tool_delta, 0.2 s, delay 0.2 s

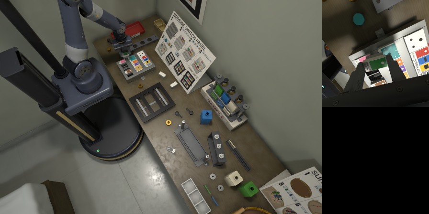R -254 1005 836, 0 100 1, 93 0 36, 44. Base. Camera 1122, -2 91 41, 100 3 0

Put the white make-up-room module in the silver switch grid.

R468470511501499482490 B500500500
